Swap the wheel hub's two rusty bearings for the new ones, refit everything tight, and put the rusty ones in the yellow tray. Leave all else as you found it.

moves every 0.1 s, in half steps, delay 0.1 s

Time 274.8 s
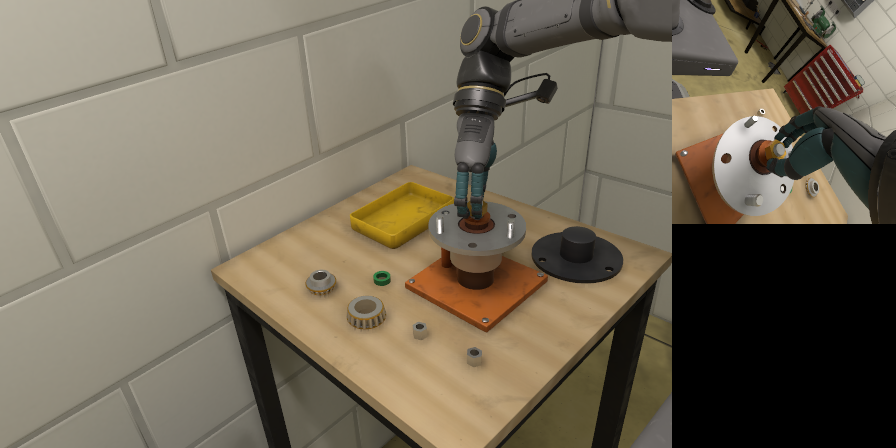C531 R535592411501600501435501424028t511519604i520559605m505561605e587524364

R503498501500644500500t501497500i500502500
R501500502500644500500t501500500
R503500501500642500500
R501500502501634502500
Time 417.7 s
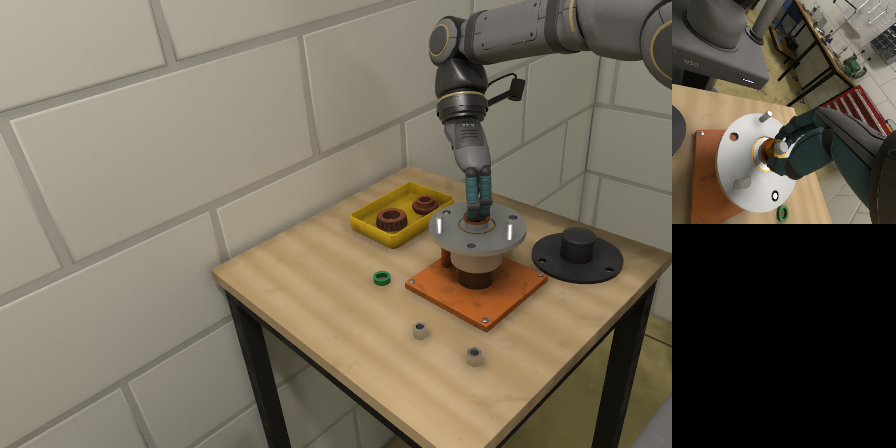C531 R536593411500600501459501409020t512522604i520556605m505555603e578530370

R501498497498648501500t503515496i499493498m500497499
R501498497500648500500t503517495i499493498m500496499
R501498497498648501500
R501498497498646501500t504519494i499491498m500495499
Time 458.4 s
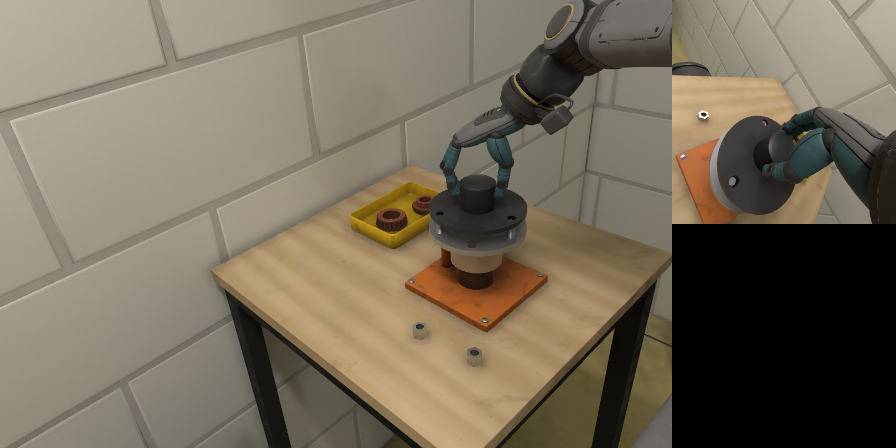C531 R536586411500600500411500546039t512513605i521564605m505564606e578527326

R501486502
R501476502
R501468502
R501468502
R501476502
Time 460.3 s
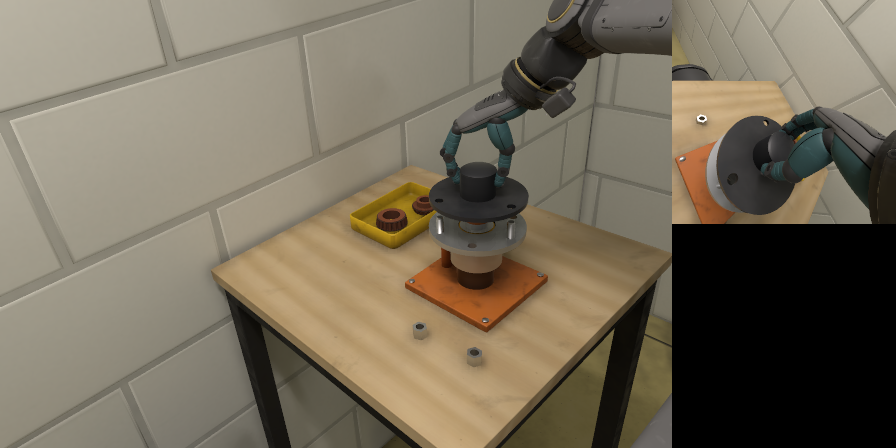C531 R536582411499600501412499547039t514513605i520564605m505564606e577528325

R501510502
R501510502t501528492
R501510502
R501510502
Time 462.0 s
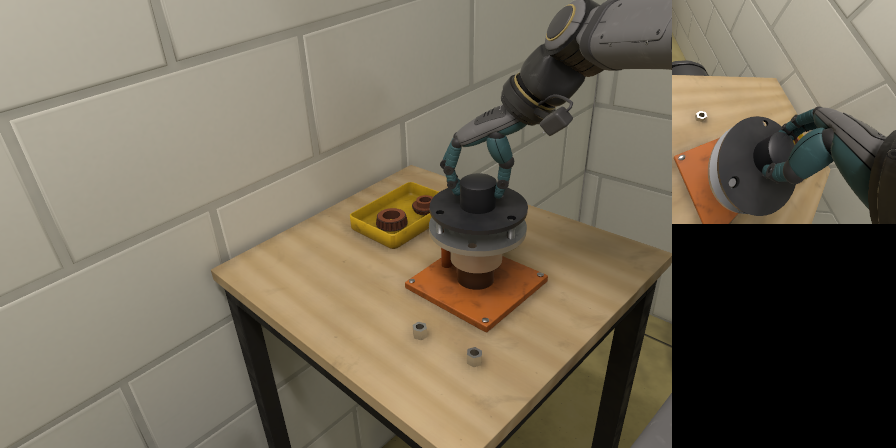C531 R536586411499600501412499548039t512512605i520564605m505564605e577527325

hold
R501500502
hold
R503498501
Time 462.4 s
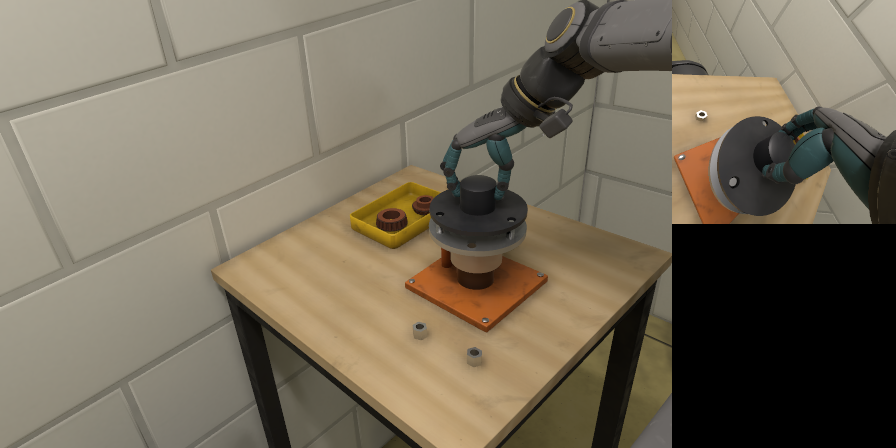C531 R536586411499600501412499548039t512512605i520564605m505564605e578527325

R503498501
R501500502
R501500502
R501500502
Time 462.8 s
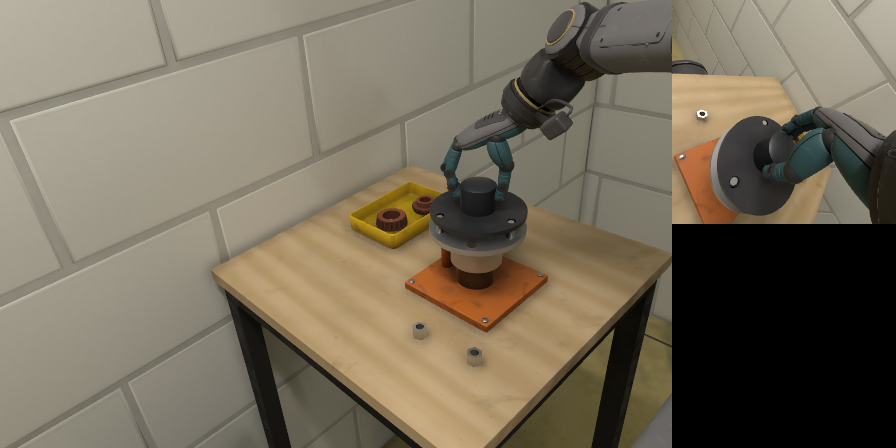C531 R536587411499600501412499548039t512512605i520564605m505564605e578527325

hold
R500500500
hold
R500500500
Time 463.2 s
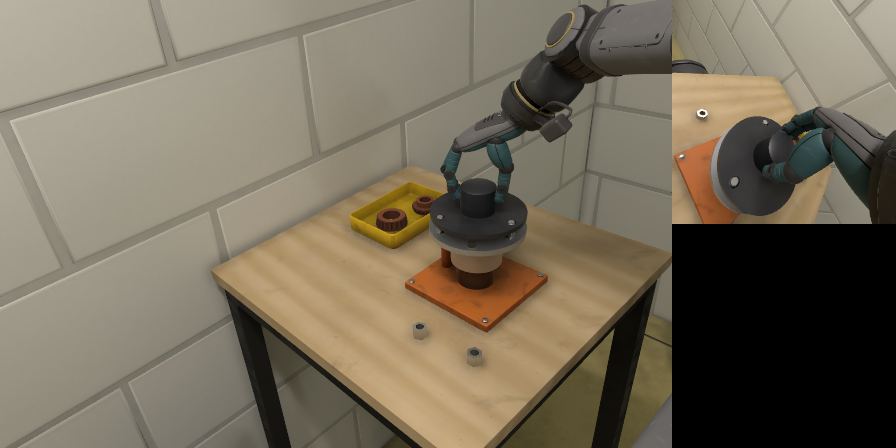C531 R536588411500600501412499548039t512512605i520564605m505564605e578527325

hold
R501500502
hold
R501500502
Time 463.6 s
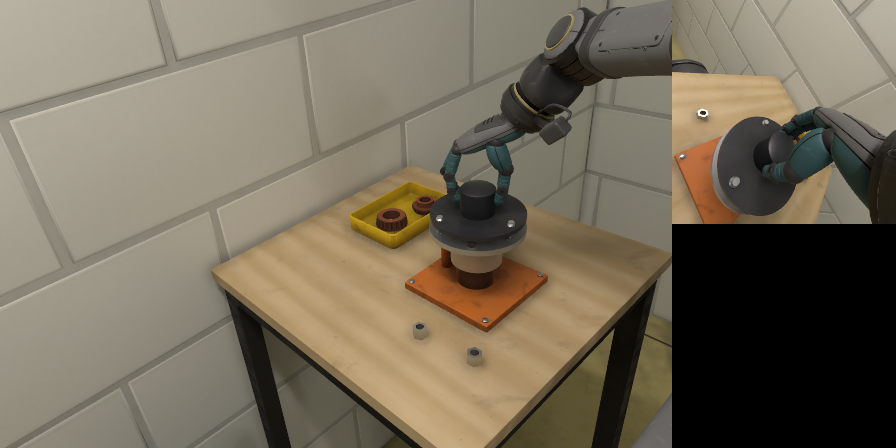C531 R536588411500600501412499548039t512512605i520564605m505564605e578527325

Rt503529493
R503500501
hold
R501500502
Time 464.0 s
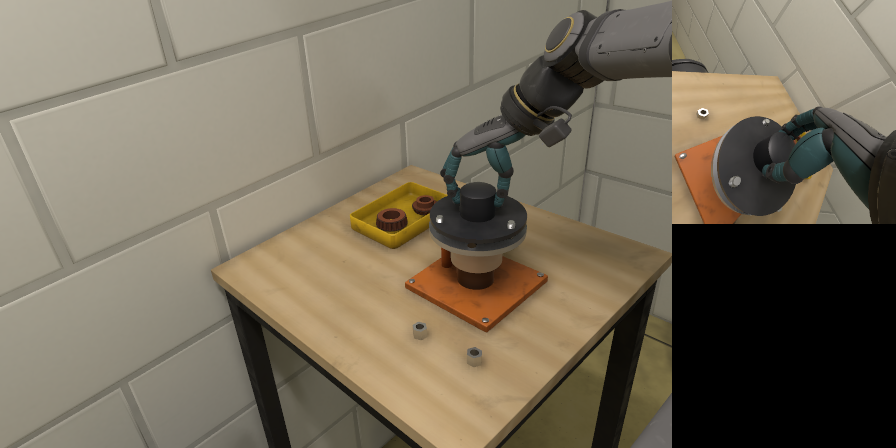C531 R536589410499600501412499548039t512512605i520564605m505564605e578527325

hold
R501498502
R501498502t503528493i499486497m500487496
hold
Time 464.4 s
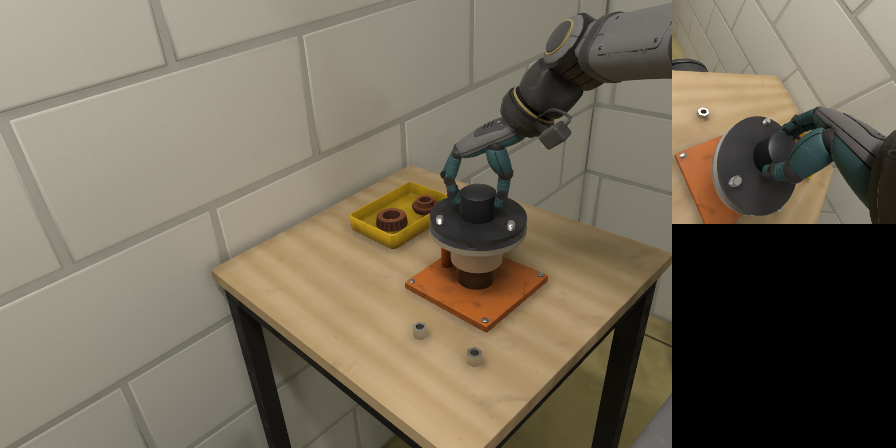C531 R536589411500600501412499548039t512512605i520564605m505564605e578527326

R501500502
hold
R501500502
hold
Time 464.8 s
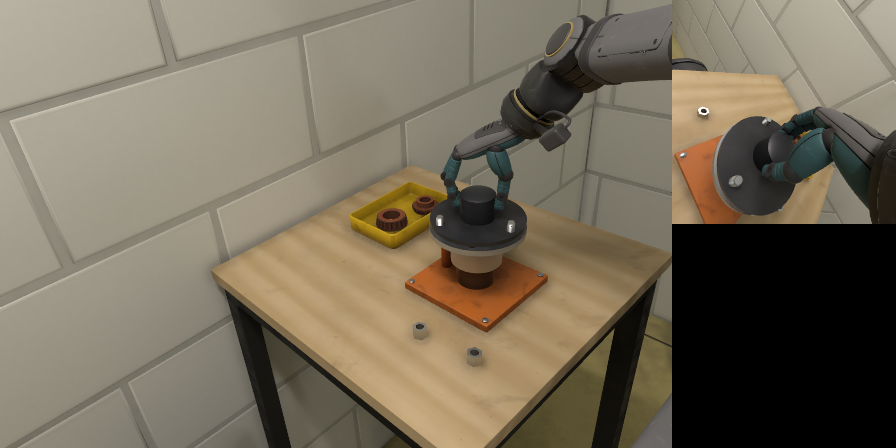C531 R536590411499600501412499548039t513512605i521563605m506564605e578527326

R500500500
hold
R500500500
R501500502
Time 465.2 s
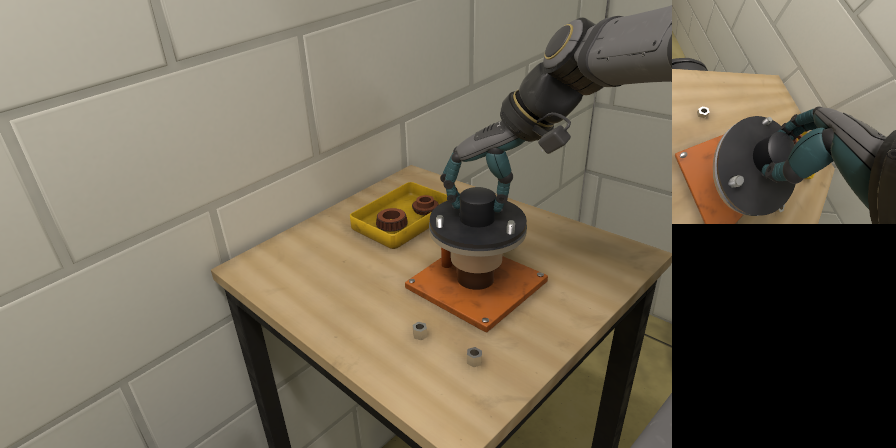C531 R536591410499600501412499548039t513512605i521563605m506564605e578527326

hold
R503500501
hold
R501500502
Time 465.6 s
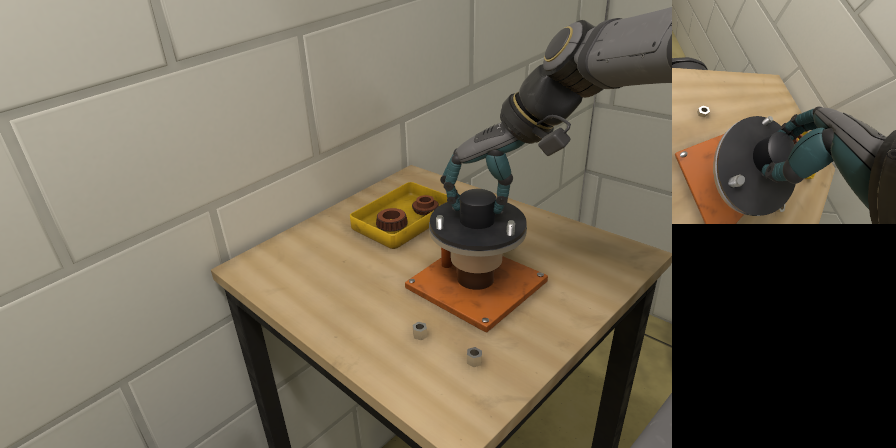C531 R536591410500600501412499548039t513512605i521563605m506564605e578527326

hold
R501500502
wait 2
R501496502
R500494500
hold
R501492502
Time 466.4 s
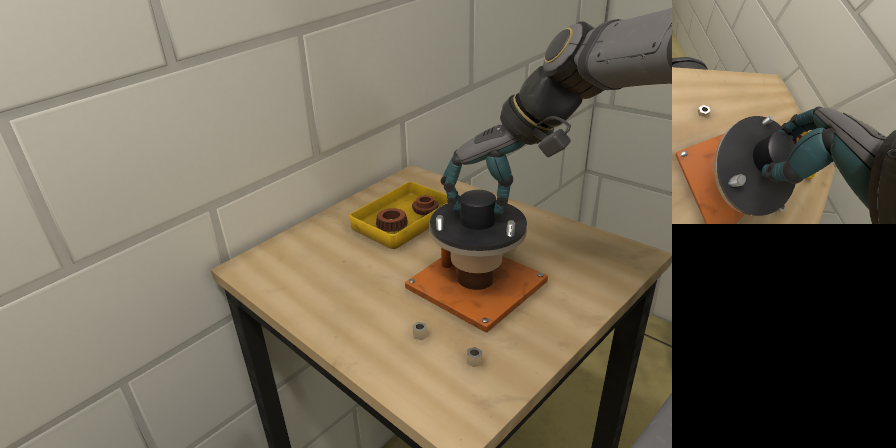C531 R536591410500600501412499548039t513512605i521563605m506564605e578527326

R499492503
R499494506
hold
R499498503
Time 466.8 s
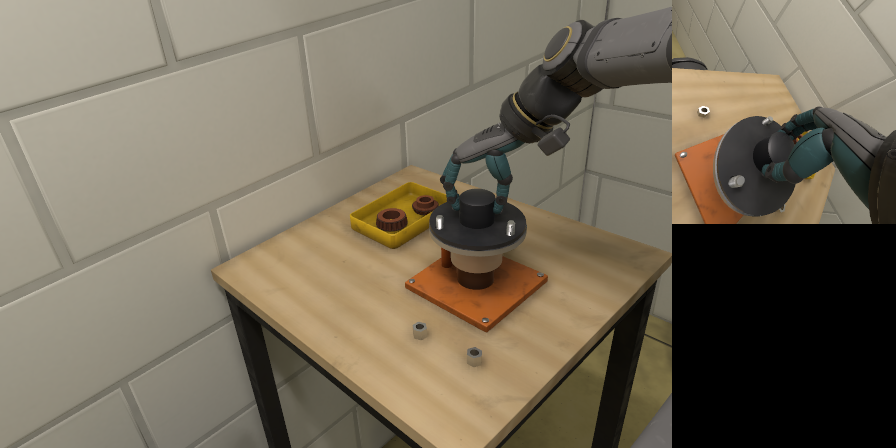C531 R536591411500600501412499548039t513512605i521563605m506564605e578527326

R501498502t503529492i497485496
R501500502
R501500502
hold
hold
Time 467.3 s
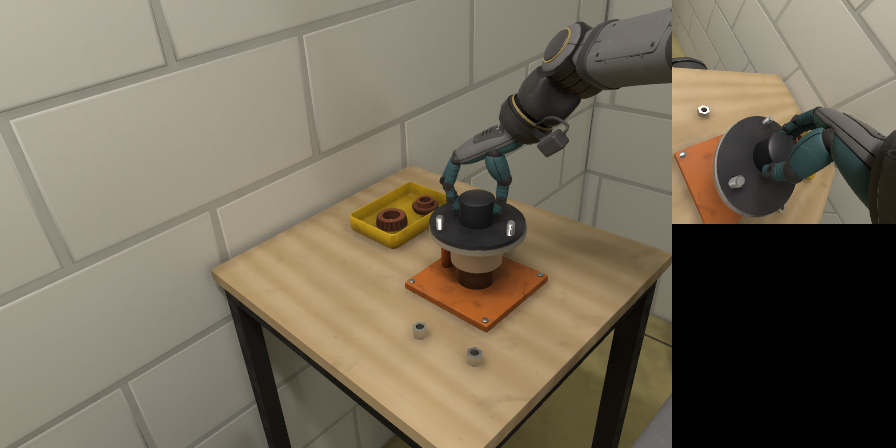C531 R536592411500600501412499547039t513512605i519564605m506564605e578527327

R504496502
R504494502
hold
R504494502
R504492499
R504494499
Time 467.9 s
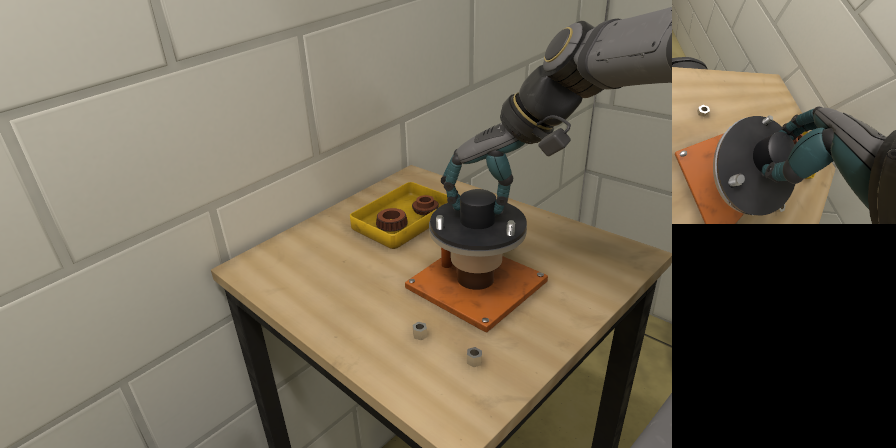C531 R536591411500600501412499547039t513513605i519564605m506564606e578527326

R503496501
R501500502
hold
R501500502
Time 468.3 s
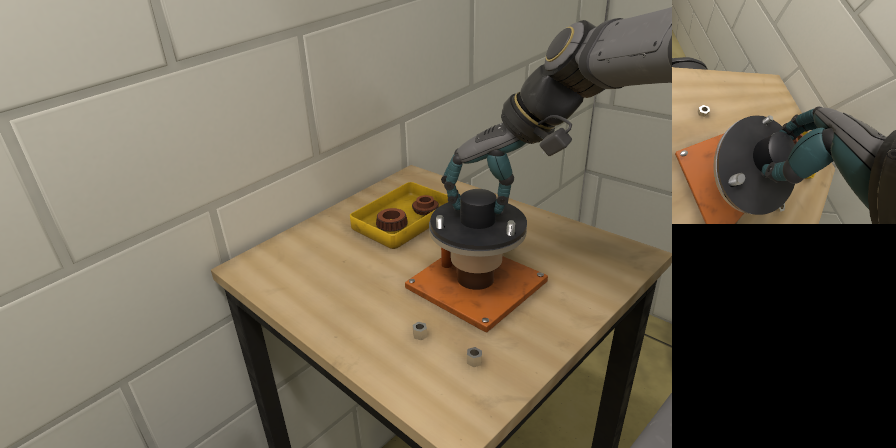C531 R536591411499600501412499547039t513513605i519564605m506564606e578527326

R503500501
R501502502
R503500501
R502498499
R502496499
hold
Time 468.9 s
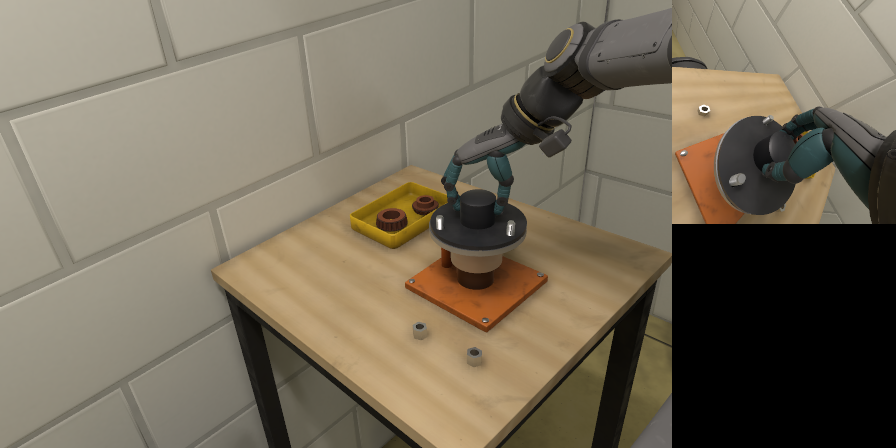C531 R536592410500600501412499547039t512513605i519564605m506564606e578527326

R500498500
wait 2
R500496500
R497494499
hold
R497492499
R498492501
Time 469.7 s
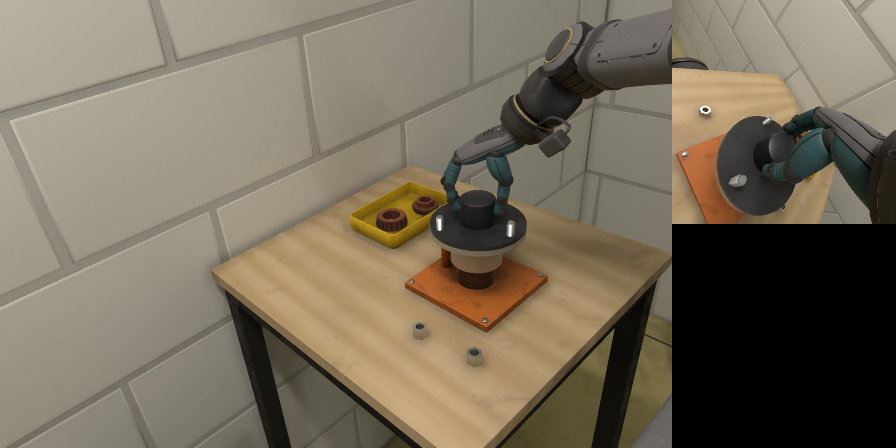C531 R536591410500600501412499548039t513513605i519564605m505564606e578527326

R497492502
R498496504
R499498503
hold
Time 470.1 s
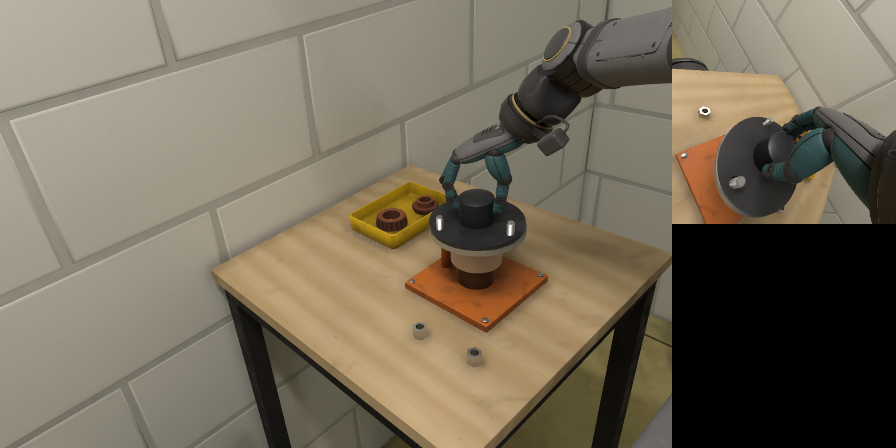C531 R535591410500600501412499548039t512513605i519564605m505564606e578527326

R500500500
hold
R500500500
R503500501
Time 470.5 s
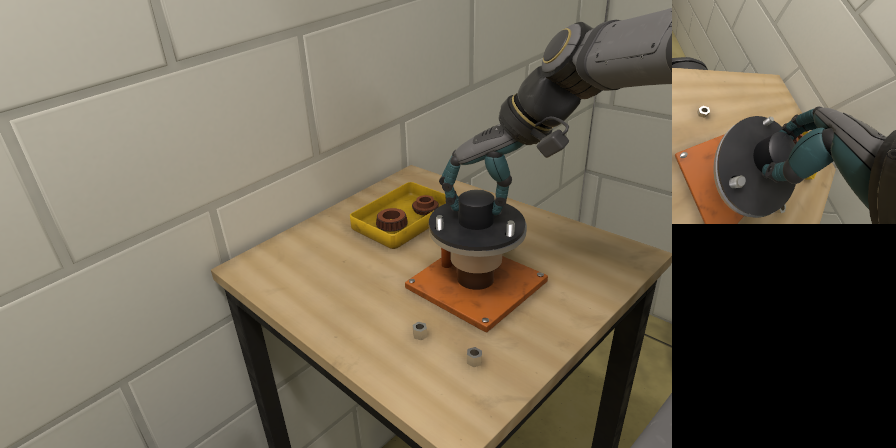C531 R536592410499600501412499548039t512513605i520564605m505564605e578527326

R503502501t503528493i499485497m500486495
hold
R500500500
R499496503
R501496502
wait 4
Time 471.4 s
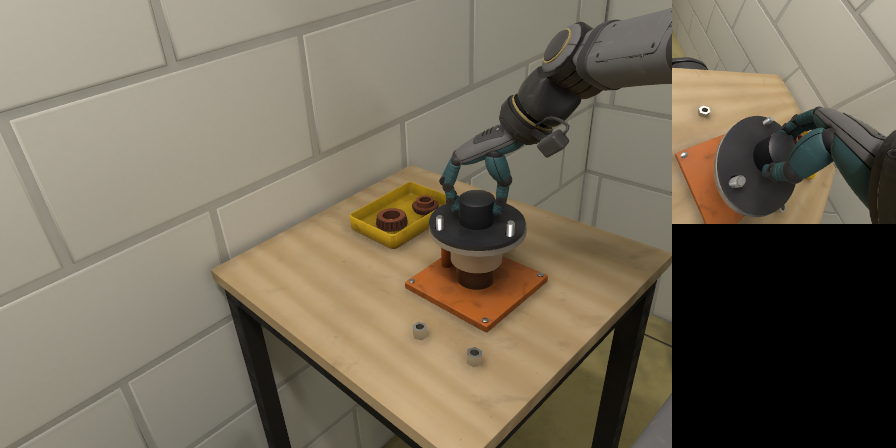C531 R536592410500600501412499548039t513513605i520564605m506564605e578527326

R501496504
R502494506
R500494507
R501492504
R503492505
R501494502
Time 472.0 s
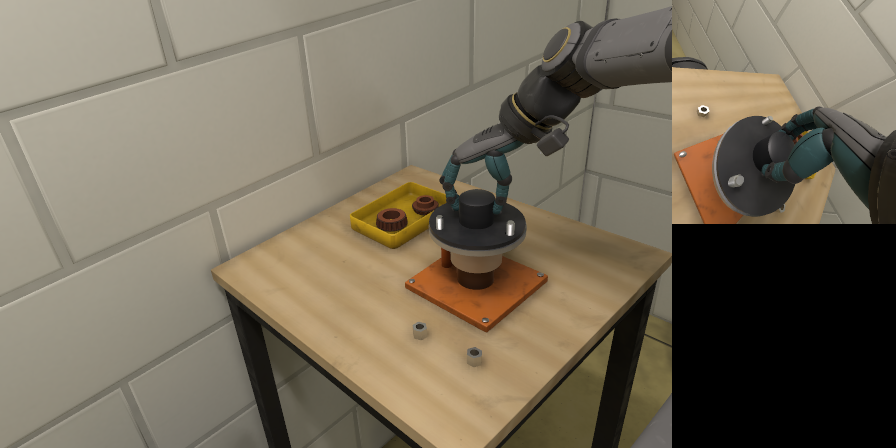C531 R536591411500600501412499548039t513512605i520564605m506564605e578527327

hold
R500498500
hold
R501500502
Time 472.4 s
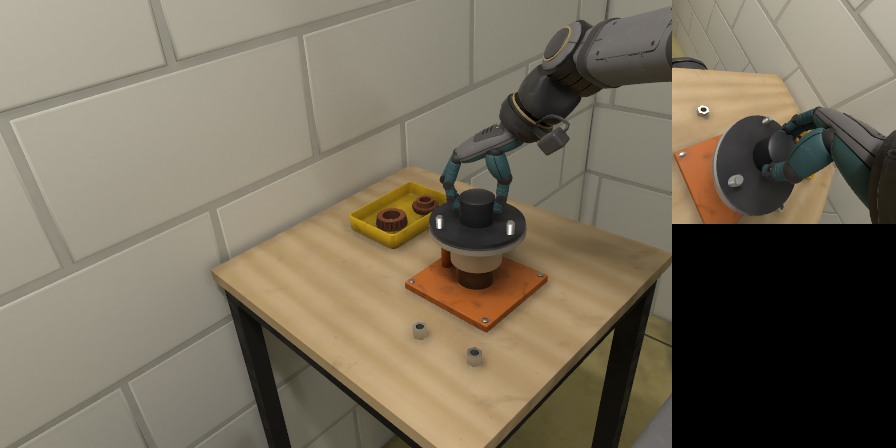C531 R536591411500600501412499548039t513512605i520564605m506564605e578527327

R501500502
R501500502
hold
R502498503
R505496504
R507494503
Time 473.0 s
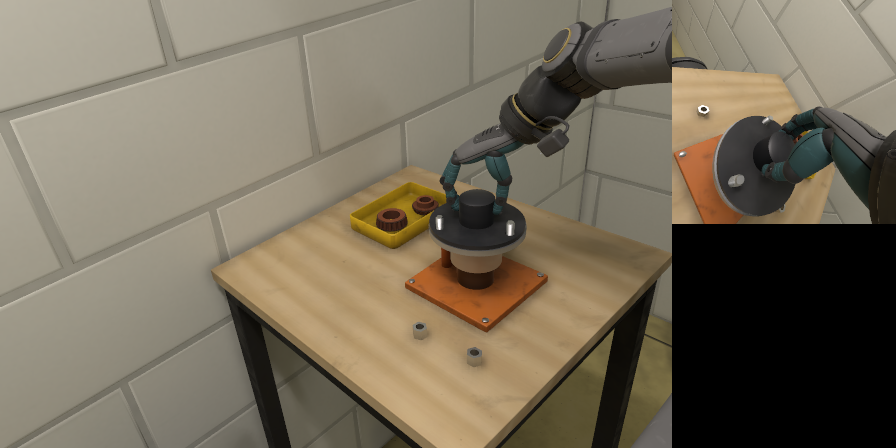C531 R536592411500600501412499547039t513512605i520564605m506564605e578527327

hold
R504492502
R501494502
R501496502
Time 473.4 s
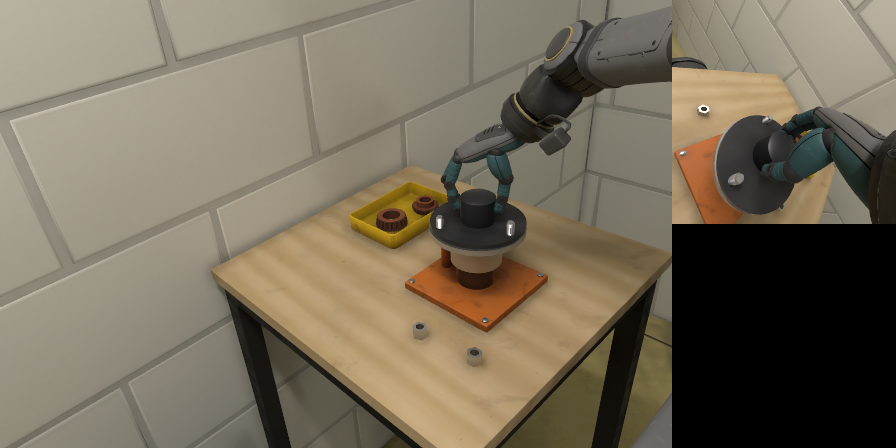C531 R536591411500600501412499547039t513512605i520564605m506564605e578527327

R501498502
R501500502
hold
R503498501
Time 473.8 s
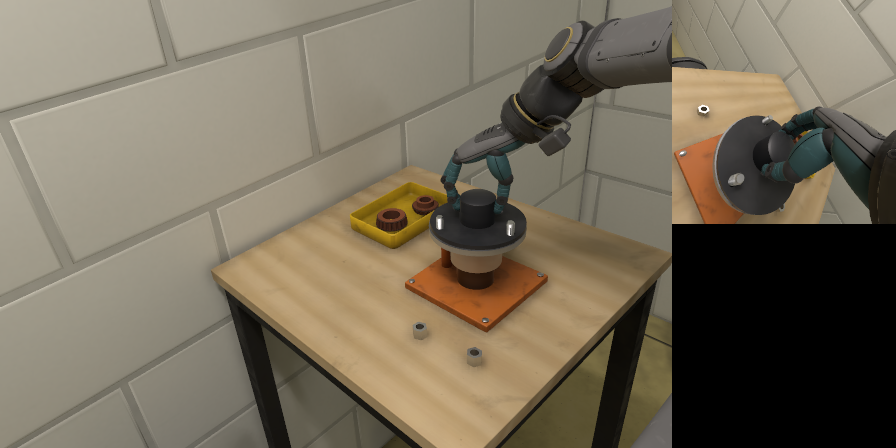C531 R536591411500600501412499547039t513512605i520564605m506564605e578527327

R506498501
R506496501
R504494499
R502494499
R500498500
